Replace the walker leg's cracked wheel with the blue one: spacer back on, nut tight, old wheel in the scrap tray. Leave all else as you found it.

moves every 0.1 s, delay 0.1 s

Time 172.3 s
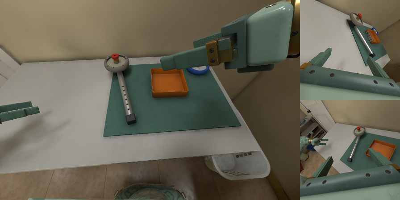C555 R516532300432557547565516575110e610543286 L403580301559551563580459457110e377569196

hold
R500496499 L500496499
R500488498501500500500e508479490 L500488499501500500500e499492499
R500479497e512467483 L500479499e498484499
R501473496e509466483 L500473498e496478500
R501475498e503474488 L500475498e495478500
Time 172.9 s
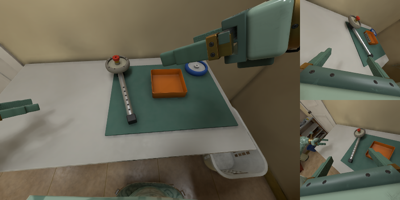C555 R516531302432557547565515575110e612540286 L403579304559550563580460456110e377571199

R500479502e501479490 L500479500e496480500
R500482502e501481490 L500482501e497480501
R500488501e503485489 L500488500499500500500e498482500
R500496501499500500500 L500496500e499490500
hold
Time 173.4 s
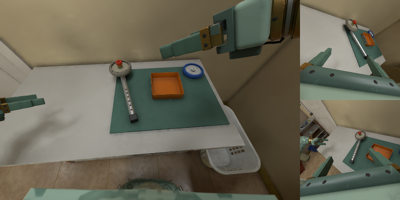C555 R516532308432557547565515575110e614540286 L403580309559551563580459457110e375572205

R501501501 L500501501
hold
hold
B501501500
B505505500
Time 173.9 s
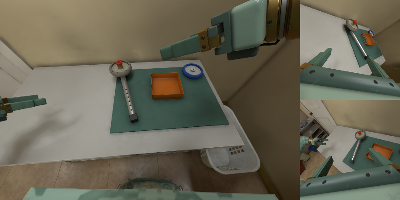C555 R516533308432557546565516575110e614540285 L403581310559551563580459457110e375571205

B512511500
B518517499
B522520499
B523521499
B522520500
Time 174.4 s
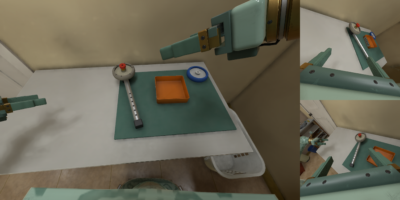C555 R516533308432557546565516575110e615540283 L403581310559551563580459457110e376571204

B518517500
B512512500
B505506500
hold
hold
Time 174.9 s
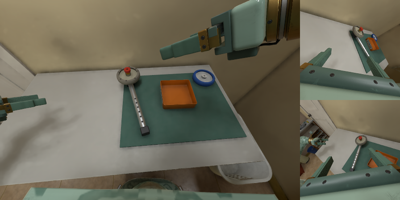C555 R516533308432557546565516575110e614540285 L403581310559551562580459457110e375571205

hold
hold
hold
hold
R496509501501494498460 L507501508500500501460
R491519503502488496460 L515503518499500501460
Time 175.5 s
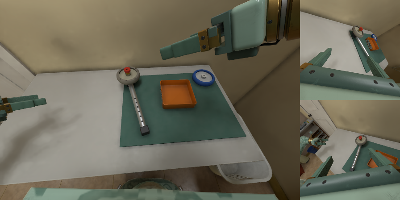C555 R516533308432557546565516575110e614540285 L403581310559551563580459457110e375571205

R488529504502484495460 L525505530499501501460
R487534504503483495460 L532506537499501502479
R486539505503484495460 L537506540499501502500
R487542505502486495479 L538505539498501502500
R488541504502489496500 L534504534499501502500
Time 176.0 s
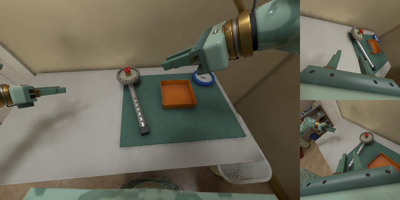C555 R510547311427561530544508589018e612549285 L416584325559553561581460456053e368566222

R489538504502491498500 L528502528499500502500e497488541
R490539504501493498500 L526501525499500502500e508512537
R489545505501493497500 L527502524497502505500e515521542
R488551505501492497500 L527503523494505509500
R488555505502491498500 L526503521491506513500
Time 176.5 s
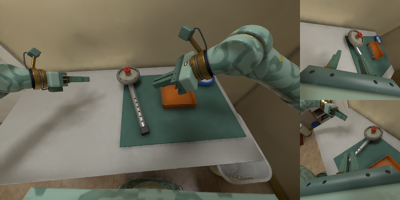C555 R504569313426565519529504596007e609560284 L431586341557559558582463456053e369564245

R489555505502492498500 L525502519490506515500
R489554505501493497500 L525501518490506515500
R490551504501493497500 L524501518491506515500
R492542503501494498500 L524500518490507515500
R496529502501497499500 L524499518490507516500
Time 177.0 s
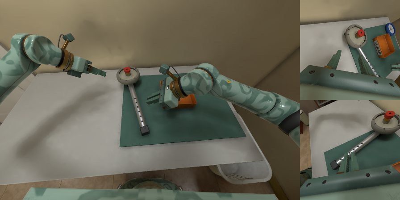C555 R497598316427567510514501599007e603571283 L444588351545580540585476453053e381564272

R498514501 L524499518490506516500
L524499517490506515500
L525498517490506515500
L525498517491506515500
L526497517491506516500
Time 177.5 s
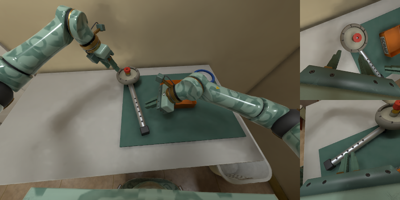C555 R496606317427568509512500599007e601574282 L457588361525595518584489446053e400553295

L525497516490506515500
R500499499500499500500 L522496514491506513500
L517497511494504510500
L509498506497502506500
hold
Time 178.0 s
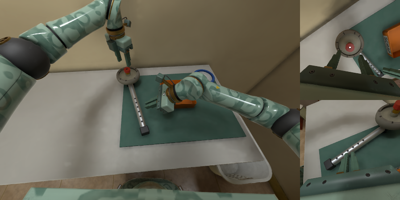C555 R496605317427568508511500599007e601574282 L469587368502600500579499439053e429539307

hold
hold
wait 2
L500499499
R500499499
hold
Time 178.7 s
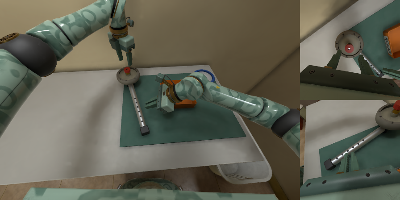C555 R496605317427568508511500599007e601574282 L469587369500600500579500438053e432538308

hold
R501499499 L500499499500503500500
R502498494 L500500500500520500500
R503496490 L500500500500539500500
R503497491 L500500500500549499500
L500500499500551499500
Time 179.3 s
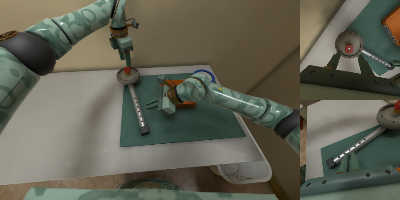C555 R497604314427568508511500599007e602574281 L470587369500600500551500414053e432537308

L499500500500551500500
L499500500500551500500
L500500500500551500500
L500501500500551499500
L500501499499551499500e501500500
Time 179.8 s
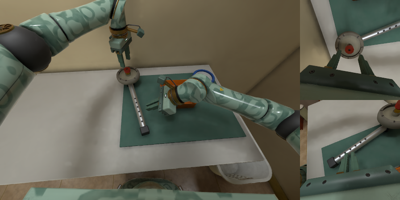C555 R497604314427568508511500599007e603574281 L469588369500600500463500407053e431534308

L500500500500547500500
L500500500500530500500
L500499499500512500500
L500499499
hold
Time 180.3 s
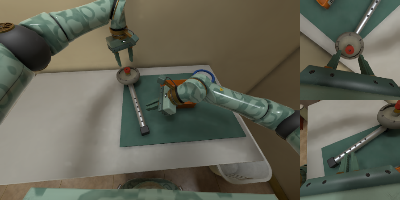C555 R497604314427568508511500599007e603574281 L469588369500600500420500440053e432534308

R499500500 L500501500
R493504500 L500507500
R486509499 L500514500
R480515499 L499521500
R479518500 L499523500
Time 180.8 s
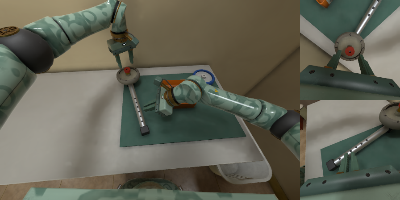C555 R493607314427568508511500599007e600575282 L469592370500600499420500440053e432535308

R486517499 L500520500
R494513499 L500515500
R499508499 L500508499
R499506500 L500504499
hold
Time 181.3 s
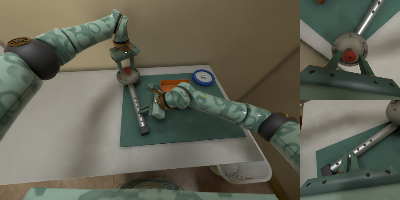C555 R488614314427568508511500599007e595580282 L469601370500600499420500440053e433540308

hold
hold
L500500500500500500468
hold
hold
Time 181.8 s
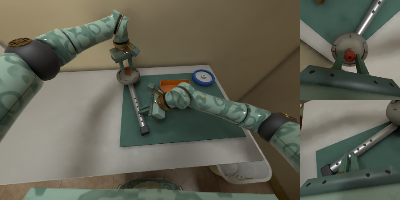C555 R488614314427568508511500599007e595580282 L469601370500600500420500440034e433541308

hold
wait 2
L500499500501478500500
L500499500501457500500
L500499501500446500500
L500499501500446501500
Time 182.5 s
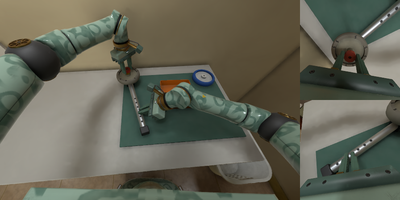C555 R488614314427568508511500599007e595580282 L469601370500600500448500414034e432541308

L500499501501446501500e501507500
L500499501501447500500
L500499501501447500500
R500502499 L500499501500447501500
L500499501500446501500
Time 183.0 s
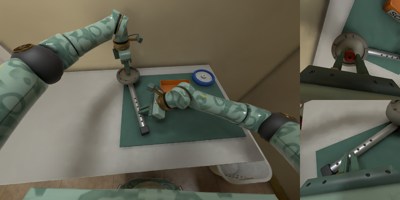C555 R488614314427568508511500599007e595580282 L469601370500600500541500409034e433544308

L499499501501446500500
L499499501501446500500
L499499501500447500500
L499499500500447501500
L499499500500447501500
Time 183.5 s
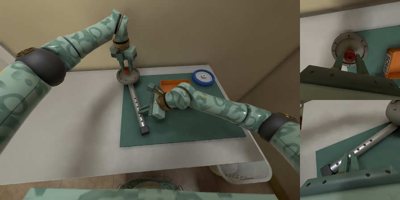C555 R488614314427568508511500599007e595580282 L469601370500600500598500482034e433546307

L499499500500446500500e500499500
L499499500500446501500
L499499500500447501500
L499499500500447501500e500499500
L499499499500446500500
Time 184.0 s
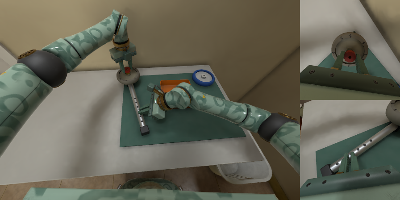C555 R488614314427568508511500599007e595580282 L469601370500600500571500571034e433547307

L499499499500446500500e499498500
L499499499499446500500
L499499499499447500500e501497501
L500499499499447500500
L500499499499446500500
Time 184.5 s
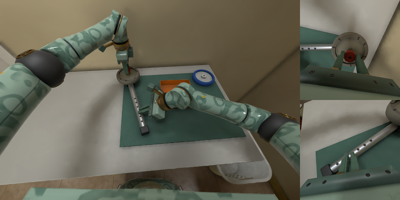C555 R488614314427568508511500599007e595580282 L469601370500600501483499598034e432547307

L500499499499446500500e502499500
L500499499499446500500
L501499499500446500500
L501499499500450500500
L501499499500468500500
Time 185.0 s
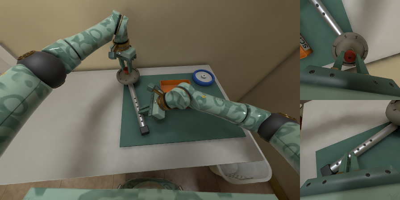C555 R488614314427568508511500599007e595580282 L469601370500600500409500541034e433547307

hold
hold
hold
L500499499500508500512
L500499499500519500500
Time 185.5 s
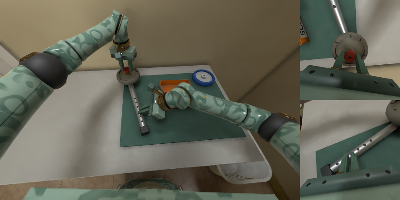C555 R488614314427568508511500599007e595580282 L469601370500600500403500524034e433548307

L500499500499535500500
L500500500499549500500
L500500500500556500500
L499500499500557499500
L499499500500557499500
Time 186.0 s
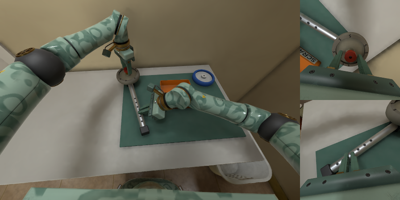C555 R488614314427568508511500599007e595580282 L469601370500600500447500585046e433546307

L499500500500557500500
L500499500500557500500
L500499500500557500500
L500499499500557500500
L500500500500557500500
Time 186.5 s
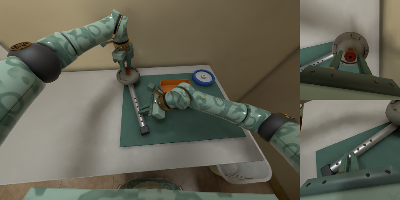C555 R488614314427568508511500599007e595580282 L469601370500600500545500589046e432543308

L500499500500557500500
L500500500500557500500
L499499500500557500500
L499499500500557500500
L500499499500558500500e499499501
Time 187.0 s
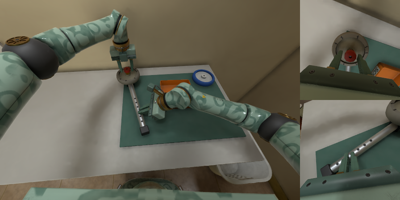C555 R488614314427568508511500599007e595580282 L469600370500600500600500508046e432540308

L500500499499557500500
L500500500499557500500
L500499500500557499500
L500499500500557499500
L499500500500557500500
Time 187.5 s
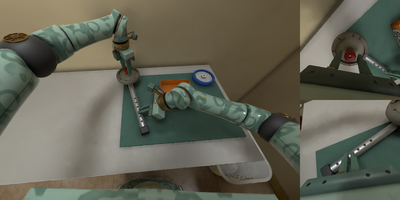C555 R488614314427568508511500599007e595580282 L469600370500600500558500419046e432538308

L500500500500558500500
L500499500500558500500
L500499499499557500500
L500499499499557500500
L500500500500557500500
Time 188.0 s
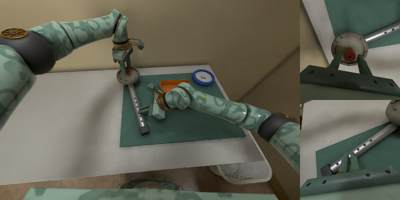C555 R488614314427568508511500599007e595580282 L469600370500600500460500409046e433536308

L500500500500554499500
L499499500500542500500
L499499500500524500476
L500499499500492500500
L500500499500463500500
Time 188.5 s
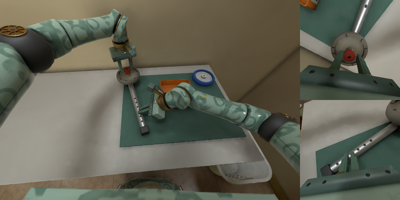C555 R488614314427567508511500599007e595580282 L469600370500600500410500456035e433535308

L500500499500447500500
L500500499500444500500
L500500499500443500500e499507500
L500500499500443500500
L500500499501443500500
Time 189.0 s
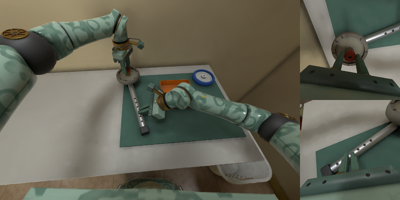C555 R488614314427568508511500599007e595580282 L469600370500600499481499402034e433536308

L500500500501444500500
L500500500501444501500
L500500500501444501500
L500500500501444501500
L500500500501444501500
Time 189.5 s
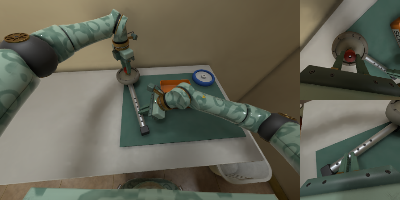C555 R488614314427568508511500599007e595580282 L469600370501600499573499431034e433538308

L500500500501445501500
L500500500501445501500
L500500500500445501500
L500500500500444501500
L499500500500444501500
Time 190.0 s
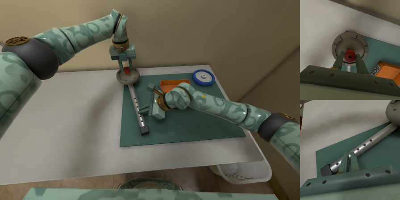C555 R488614314427568508511500599007e595580282 L469600370501600500597499524034e432540308

L499500500500445501500
L499500500500445501500e502507500
L499500500499444501500
L499500500499444501500
L499500500499445501500
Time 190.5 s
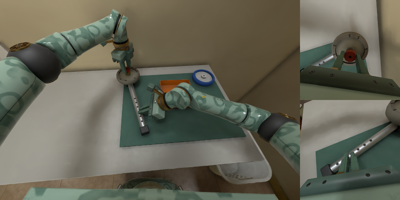C555 R488614314427568508511500599007e595580282 L469600370501600501532499595034e432543308

L499499499499445501500
L499499499499444500500
L500499499499444500500
L500499499499444500500
L500499499499445500500
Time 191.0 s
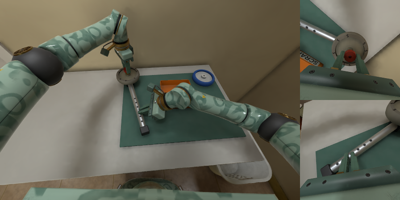C555 R488614314427568508511500599007e595580282 L469600370500600501438499579034e432545307

L500499499500449500500
L500499499500467500500
hold
L501499499500498500500
hold
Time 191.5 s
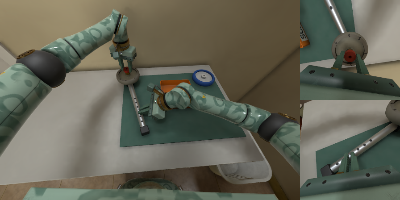C555 R488614314427568508511500599007e595580282 L469600370500600500405499531034e433547307

hold
L501499499500508499512
L500499499499519499500
L500499499499535500500
L500500500500549500500e500498501
L500500500500556500500
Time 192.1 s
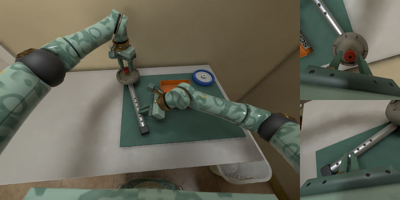C555 R488614314427568508511500599007e595580282 L469600370500600499416500554046e433546307

L500500500500557500500
L499499500500557500500
L500499500500557500500
L500499500500557500500
L500500500500557499500
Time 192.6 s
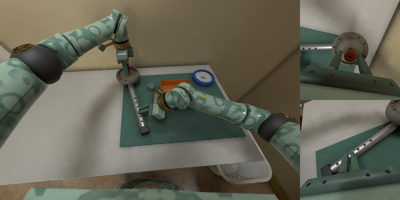C555 R488614314427568508511500599007e595580282 L469600370500600500502500600046e433543308

L499500499500557499500
L499499500500557500500
L500499499500557500500
L501499500500557500500
L500499500500557500500
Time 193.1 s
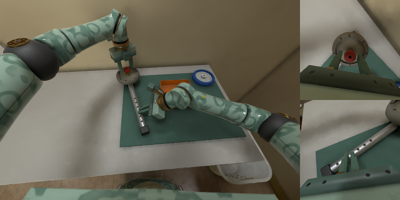C555 R488614314427567508511500599007e595580282 L469600370500600500587500550046e432540308

L500499500500558500500
L500500499500558500500
L500500499500557500500
L499500500500557500500
L500499500499557500500
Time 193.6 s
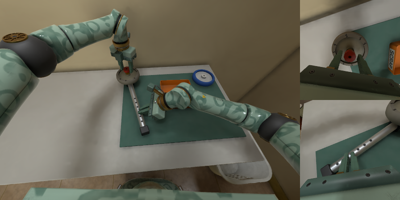C555 R488614314427568508511500599007e595580282 L469600370500600500587500451046e432538308

L500499500499557500500
L500499500500557499500e499500500
L499499500500557499500
L499500499500557500500
L500500499500557500500
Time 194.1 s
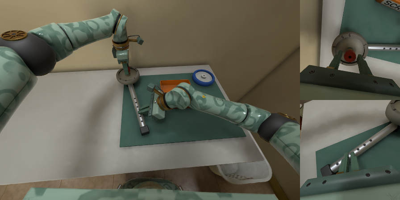C555 R488614314427568508511500599007e595580282 L469600370500600500503500400046e432537308

L500500499499557500500
L500499500500557500500
L500499500500555500500
L500499500500543500500
L500500500500525500475
